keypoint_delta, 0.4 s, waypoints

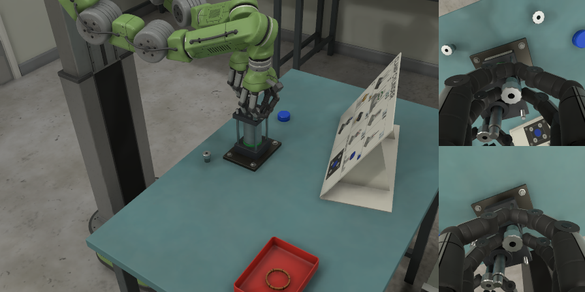R 76 748 1121, 0 100 0, -82 0 -57, 0, tips 19 -7 142, 18 4 140, -18 19 146, -18 -18 146. L 42 748 1240, 0 100 0, 83 0 56, 0, tips 18 7 142, 18 -3 140, -18 -18 146, -18 18 146. Base. Camera 935, -3 61 79, 100 5 0

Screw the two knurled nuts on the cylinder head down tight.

R484500499504500482499500516t500508496i500489494m500472487r500528487 L515500502502500483497500517t500492496i500511494m500528487r500473487 B500500500
